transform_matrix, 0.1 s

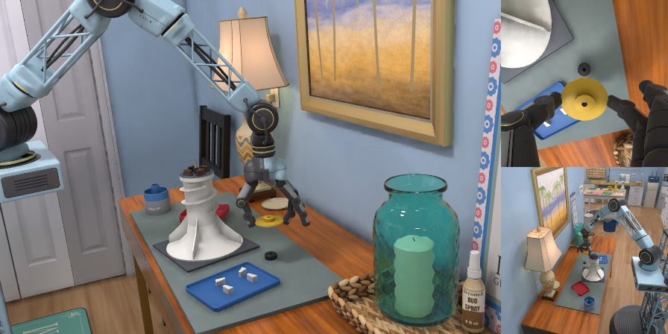R 633 -438 903, 0 0 -100, 88 -48 0, 70, tips 0 -48 176, 30 95 176, 0 45 178, -30 95 176. Camera -22 -1596 1414, 45 85 -26, 87 -49 -8
matrix: 0.476 0.879 -0.004 0.633 0.879 -0.476 0.002 -0.438 -0.001 -0.004 -1.000 0.903; gripper: 0.070; thumb: 0.000 -0.048 0.176; index: 0.030 0.095 0.176; middle: 0.000 0.045 0.178; ring: -0.030 0.095 0.176

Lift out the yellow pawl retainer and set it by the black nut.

matrix: 0.476 0.880 -0.004 0.639 0.880 -0.476 0.000 -0.425 -0.002 -0.004 -1.000 0.869; gripper: 0.055; thumb: 0.000 -0.035 0.174; middle: 0.000 0.026 0.175; ring: -0.030 0.095 0.177
